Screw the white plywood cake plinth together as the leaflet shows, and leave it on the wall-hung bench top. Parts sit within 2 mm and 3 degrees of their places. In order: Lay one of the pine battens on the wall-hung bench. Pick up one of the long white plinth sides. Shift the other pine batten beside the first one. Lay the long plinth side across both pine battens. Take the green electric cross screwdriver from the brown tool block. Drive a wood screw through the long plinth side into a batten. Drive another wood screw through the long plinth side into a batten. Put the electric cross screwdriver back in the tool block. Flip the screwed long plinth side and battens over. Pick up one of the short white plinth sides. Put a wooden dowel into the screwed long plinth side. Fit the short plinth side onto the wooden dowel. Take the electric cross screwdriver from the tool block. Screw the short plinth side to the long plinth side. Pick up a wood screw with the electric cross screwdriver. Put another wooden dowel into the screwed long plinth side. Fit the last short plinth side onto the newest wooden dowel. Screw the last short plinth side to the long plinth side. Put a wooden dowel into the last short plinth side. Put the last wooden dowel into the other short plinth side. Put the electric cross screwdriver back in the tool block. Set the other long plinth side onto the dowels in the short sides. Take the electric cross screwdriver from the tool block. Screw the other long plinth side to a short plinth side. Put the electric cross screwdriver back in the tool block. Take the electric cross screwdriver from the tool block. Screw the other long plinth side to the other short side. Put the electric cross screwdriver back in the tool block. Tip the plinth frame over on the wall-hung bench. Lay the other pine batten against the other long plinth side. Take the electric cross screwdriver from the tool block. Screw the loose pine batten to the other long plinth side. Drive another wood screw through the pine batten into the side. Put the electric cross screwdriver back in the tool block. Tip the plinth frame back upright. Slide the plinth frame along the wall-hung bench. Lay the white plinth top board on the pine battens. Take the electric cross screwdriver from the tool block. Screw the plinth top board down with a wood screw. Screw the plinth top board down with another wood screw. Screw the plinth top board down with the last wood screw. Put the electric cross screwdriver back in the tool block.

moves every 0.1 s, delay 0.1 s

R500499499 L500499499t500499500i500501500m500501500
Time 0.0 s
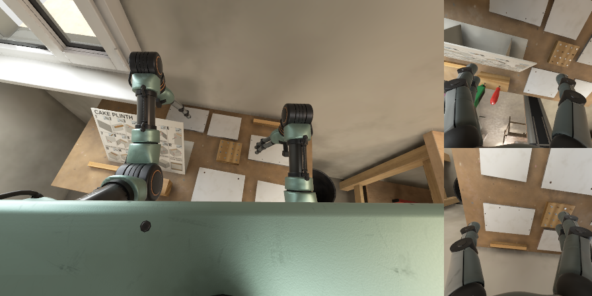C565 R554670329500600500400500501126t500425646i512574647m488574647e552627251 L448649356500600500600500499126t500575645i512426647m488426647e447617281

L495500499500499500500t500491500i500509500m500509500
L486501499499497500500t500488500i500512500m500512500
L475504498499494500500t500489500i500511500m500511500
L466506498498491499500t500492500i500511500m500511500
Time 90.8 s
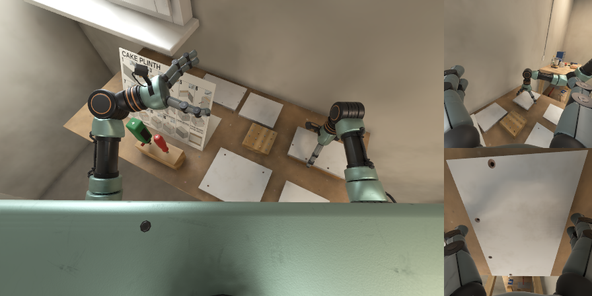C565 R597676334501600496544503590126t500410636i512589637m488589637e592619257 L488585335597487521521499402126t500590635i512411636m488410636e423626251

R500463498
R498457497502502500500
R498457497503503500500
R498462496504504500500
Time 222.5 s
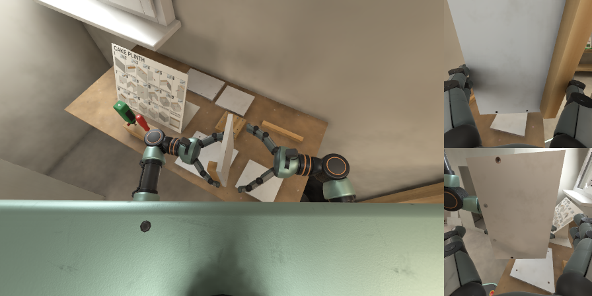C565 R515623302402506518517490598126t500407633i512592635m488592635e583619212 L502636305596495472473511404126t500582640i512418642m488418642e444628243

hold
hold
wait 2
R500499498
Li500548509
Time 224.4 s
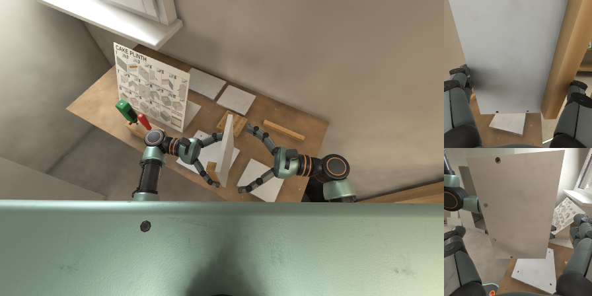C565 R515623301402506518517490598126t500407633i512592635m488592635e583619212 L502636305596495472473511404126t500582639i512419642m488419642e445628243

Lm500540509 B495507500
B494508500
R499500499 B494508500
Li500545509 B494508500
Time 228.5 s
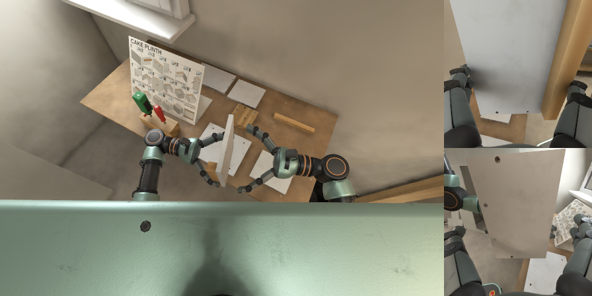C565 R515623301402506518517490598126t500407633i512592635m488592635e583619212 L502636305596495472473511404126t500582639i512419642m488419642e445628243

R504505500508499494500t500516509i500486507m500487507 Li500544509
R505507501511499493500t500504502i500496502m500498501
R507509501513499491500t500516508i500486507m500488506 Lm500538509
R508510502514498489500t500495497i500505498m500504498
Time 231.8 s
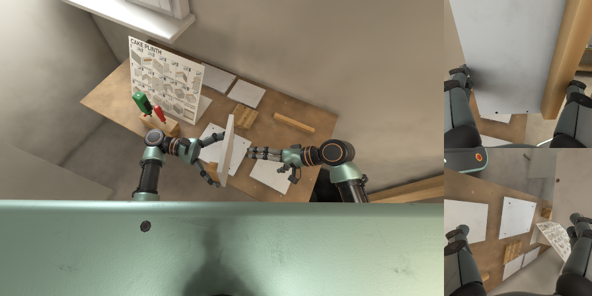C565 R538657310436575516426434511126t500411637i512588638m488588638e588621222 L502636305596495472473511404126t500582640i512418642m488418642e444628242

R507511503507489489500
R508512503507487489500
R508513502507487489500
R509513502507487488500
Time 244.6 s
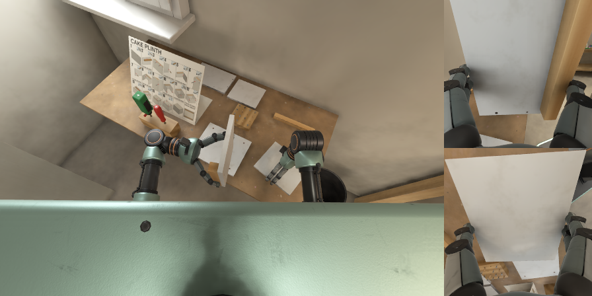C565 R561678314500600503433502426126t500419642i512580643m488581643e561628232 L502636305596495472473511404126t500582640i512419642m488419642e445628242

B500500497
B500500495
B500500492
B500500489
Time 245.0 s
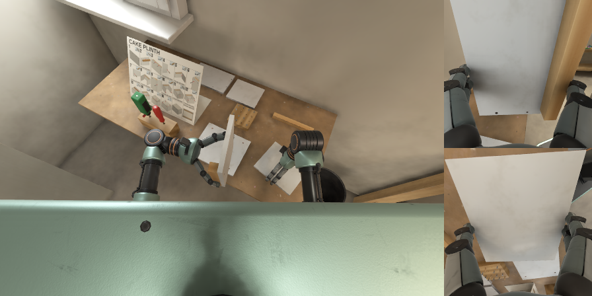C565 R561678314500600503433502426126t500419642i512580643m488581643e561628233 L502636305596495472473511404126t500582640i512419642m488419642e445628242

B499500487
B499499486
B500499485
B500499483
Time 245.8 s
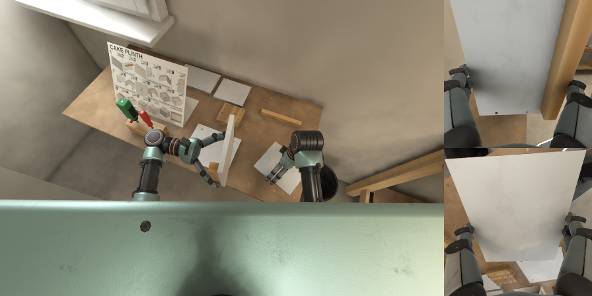C565 R561678314500600503433502426126t500419642i512580643m488581643e561628233 L502636305596495472473511404126t500582640i512419642m488419642e444628242

B500500486
B500499487
Rt500541509i500473508m500471508 B500499488
Lt500454510 B499500491
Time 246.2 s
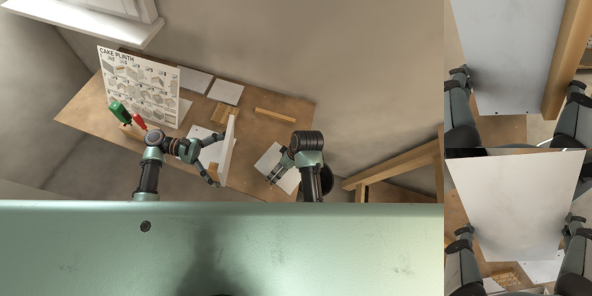C565 R561678314500600503433502426126t500419642i512580643m488581643e561628233 L502636305596495472473511404126t500582640i512419642m488419642e445628242

Li500544509 B499500494
B500500496
hold
B500500498
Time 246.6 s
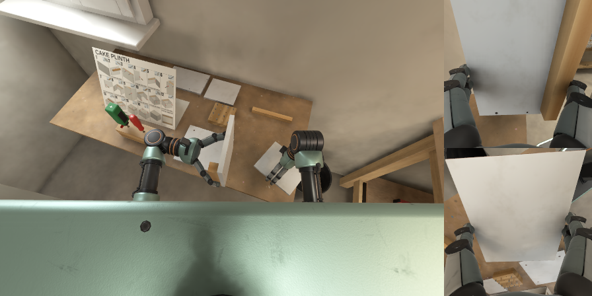C565 R561678314500600503433502426126t500419642i512581642m488581643e561628233 L502636305596495472473511404126t500581640i512419642m488419642e445628242

B500500496
Rt500542509i500472508m500470508 B500500493
B500500491
B499500488
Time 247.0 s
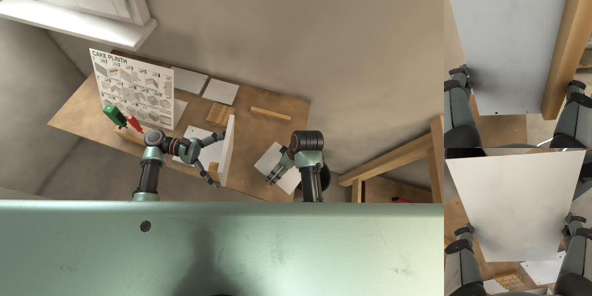C565 R561678314500600503433502426126t500419642i512580642m488581643e561628233 L502636305596495472473511404126t500582640i512419642m488419642e445628242

Rt500543509i500471508m500469509 B499500486
B500499485
B500499484
B500500483
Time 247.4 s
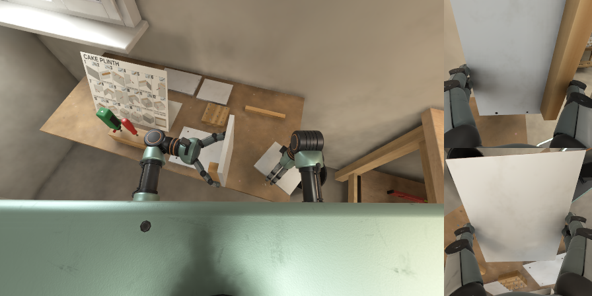C565 R561678314500600503433502426126t500419642i512581642m488581643e561628233 L502636305596495472473511404126t500582640i512419642m488419642e445628242

B499500483
B499499483
B499499484
B500500485
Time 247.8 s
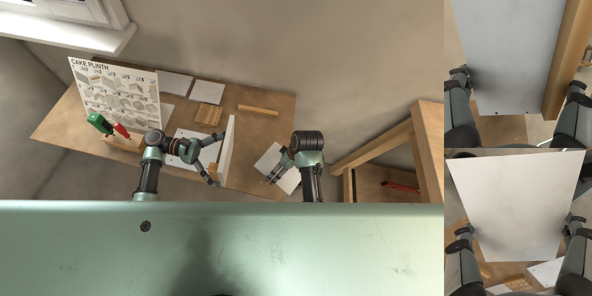C565 R561678314500600503433502426126t500419642i512581642m488581643e561628233 L502636305596495472473511404126t500581640i512419642m488419642e445628242

B500500486
B500500488
B500500490
B500500492
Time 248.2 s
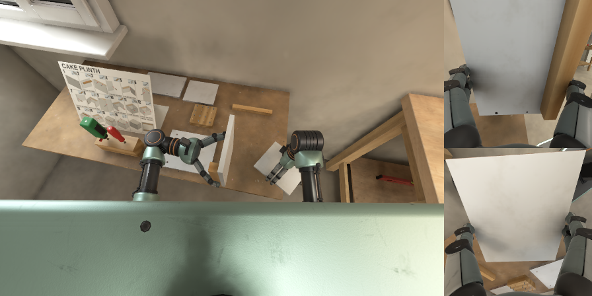C565 R561678314500600503433502426126t500419642i512581642m488581643e561628233 L502636305596495472473511404126t500582640i512419642m488419642e444628242

B500500495
hold
B500500498
B500500497
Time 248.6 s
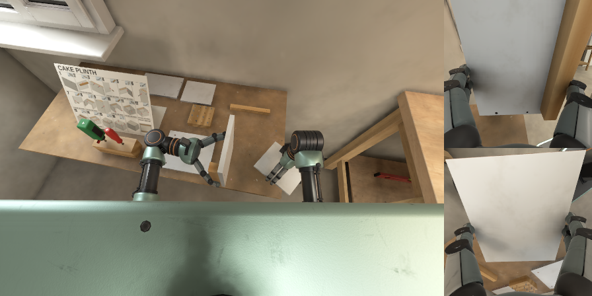C565 R561678314500600503433502426126t500419642i512581642m488581643e561628232 L502636305596495472473511404126t500582640i512419642m488419642e445628242

B500500495
B499499492
Li500543509 B499499489
B500500487
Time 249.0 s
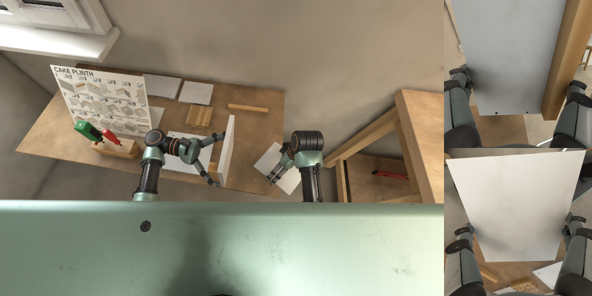C565 R561678313500600503433502426126t500419642i512581642m488581643e561628233 L502636305596495472473511404126t500581640i512419642m488419642e445628242

B500500486
B500500484
B499500484
B499500483
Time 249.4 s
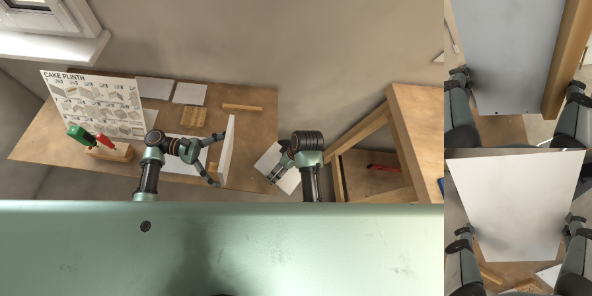C565 R561678314500600503433502426126t500419642i512581642m488581643e561628233 L502636305596495472473511404126t500582640i512419642m488419642e445628242

B499499483
B500499483
B500500484
B500500485
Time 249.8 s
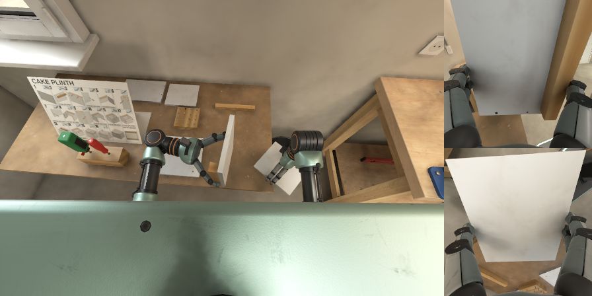C565 R561678314500600503433502426126t500419642i512581642m488581643e561628233 L502636305596495472473511404126t500582640i512419642m488419642e444628242

B500500487
B500499489
B499500491
Lm500542509 B499500494
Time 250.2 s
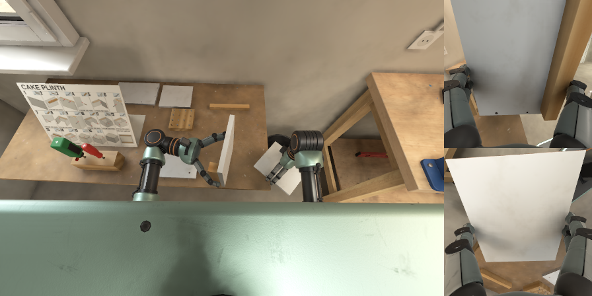C565 R561678314500600503433502426126t500419642i512581642m488581643e561628233 L502636305596495472473511404126t500581640i512419642m488419642e445628242

B500500497
B500500498
B500500498
B500500496
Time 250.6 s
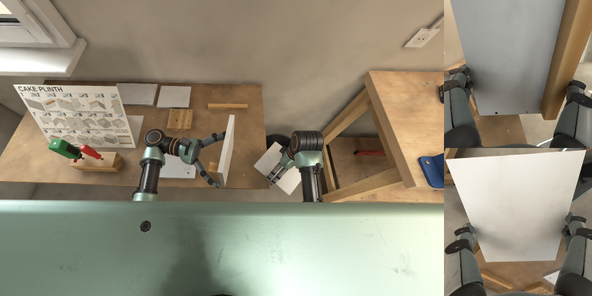C565 R561678314500600503433502426126t500419642i512581642m488581643e561628232 L502636305596495472473511404126t500581640i512419642m488419642e445628242

B500500493
B500500490
B500499488
B500499486
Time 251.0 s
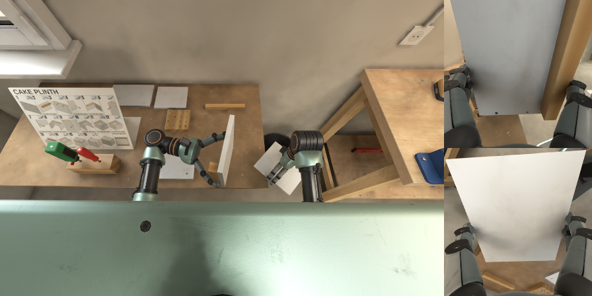C565 R561678314500600503433502426126t500419642i512581642m488581643e561628233 L502636305596495472473511404126t500582640i512419642m488419642e444628242

Lt500453510 B499500485
B499500484
Lt500454510 B500500483
B500499483
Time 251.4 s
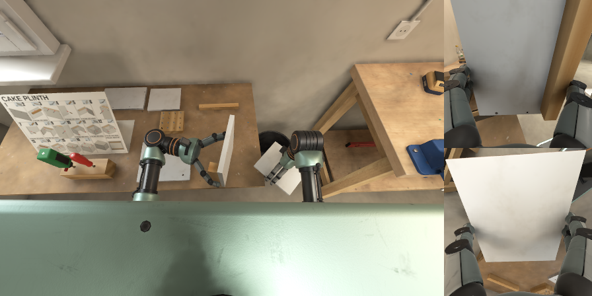C565 R561678314500600503433502426126t500419642i512581642m488581643e561628233 L502636305596495472473511404126t500581640i512419642m488419642e444628242

Rt500544509m500470509 B500499483
B499500484
B499500485
B499500486
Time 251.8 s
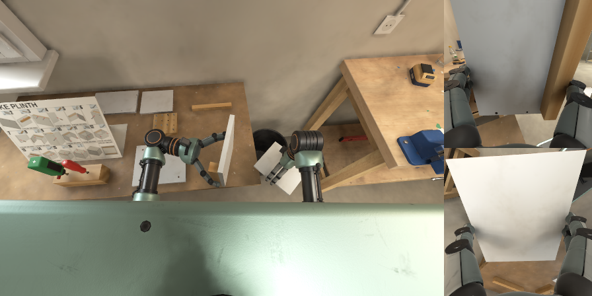C565 R561678313499600503433502426126t500419642i512581642m488581643e560628233 L502636305596495472473511404126t500582640i512419642m488419642e444628242

B500500488
B500500490
B500499493
B500500495
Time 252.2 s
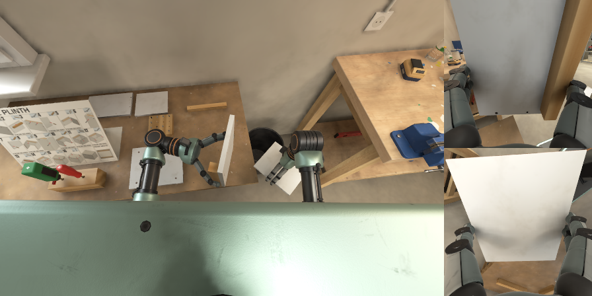C565 R561678314500600503433502426126t500419642i512581642m488581643e561628233 L502636305596495472473511404126t500582640i512419642m488419642e445628242

Li500543509
B500500499
B500499497
B500500494
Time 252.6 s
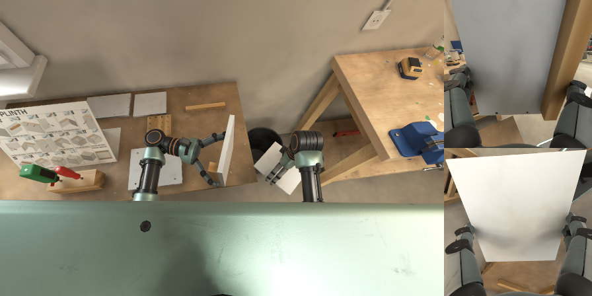C565 R561678314500600503433502426126t500419642i512581642m488581643e561628232 L502636305596495472473511404126t500581640i512419642m488419642e445628242

B500500491
B500500489
Lt500453510 B499499487
B499500485
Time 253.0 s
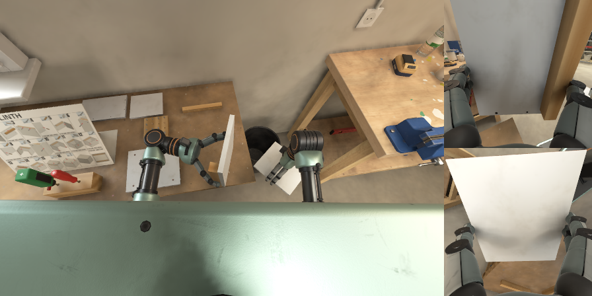C565 R561678313500600503433502426126t500419642i512581642m488581643e561628232 L502636305596495472473511404126t500581640i512419642m488419642e445628242

B500500484
Lt500454510 B500500484
B499499483
B499499483
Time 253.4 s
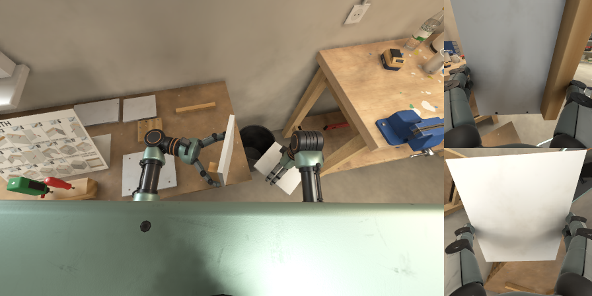C565 R561678313500600503433502426126t500419642i512581642m488581643e561628232 L502636305596495472473511404126t500582640i512419642m488419642e445628242

B500500484
B500500485
B500500486
B500499487
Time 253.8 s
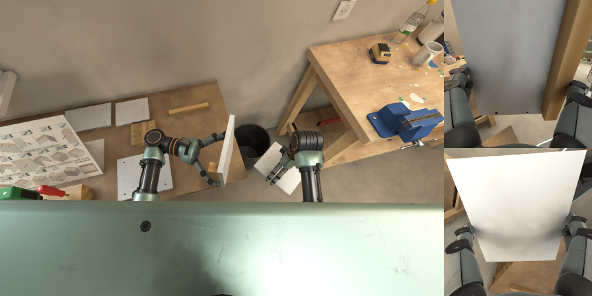C565 R561678314500600503433502426126t500419642i512581642m488581643e561628233 L502636305596495472473511404126t500581640i512419642m488419642e444628242

B500500489
B499500492
B499500495
B500500497
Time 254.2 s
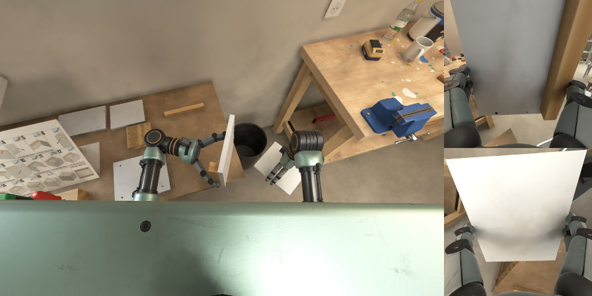C565 R561678313500600503433502426126t500419642i512581642m488581643e561628232 L502636305596495472473511404126t500582640i512419642m488419642e444628242

hold
B500500497
B500499495
B500499492
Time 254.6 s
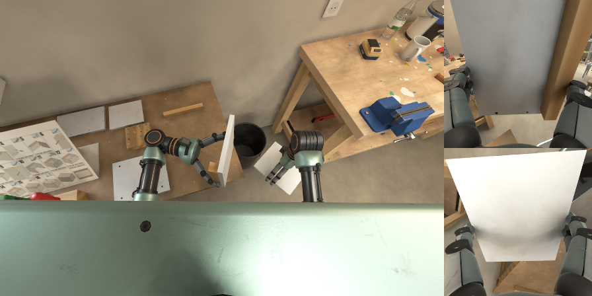C565 R561678314500600503433502426126t500419642i512581642m488581643e561628232 L502636305596495472473511404126t500582640i512419642m488419642e445628242

B500500490
B499500488
B499500486
B500500485
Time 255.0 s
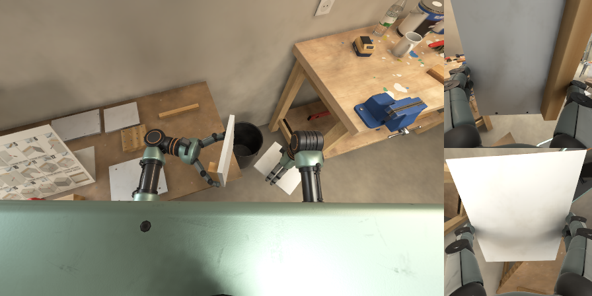C565 R561678313500600503433502426126t500419642i512581642m488581643e561628233 L502636305596495472473511404126t500581640i512419642m488419642e444628242

B500500484
B500499483
B499499482
B499500482
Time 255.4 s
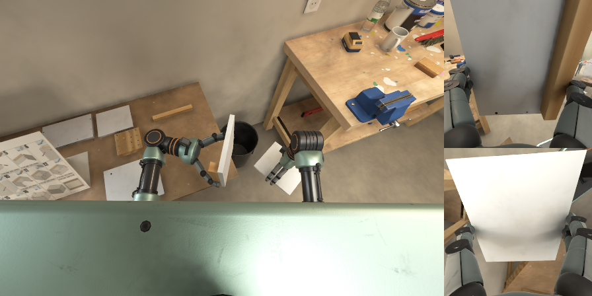C565 R561678314500600503433502426126t500419642i512581642m488581643e561628233 L502636305596495472473511404126t500582640i512419642m488419642e445628242

Li500542509 B499500484
B500500485
R499498499 B500499487
B500500489
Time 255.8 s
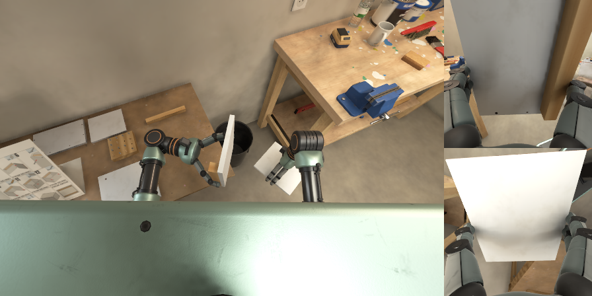C565 R561678314500600503433502426126t500419642i512581642m488581643e561628233 L502636305596495472473511404126t500582640i512419642m488419642e445628242

B500500491
B500500493
B500499495
hold
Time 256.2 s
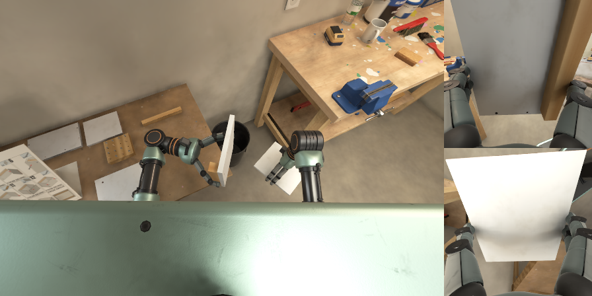C565 R561678314500600503433502426126t500419642i512581642m488581643e561628232 L502636305596495472473511404126t500581640i512419642m488419642e445628242

B500500497
B500500493
B499500489
B499500487
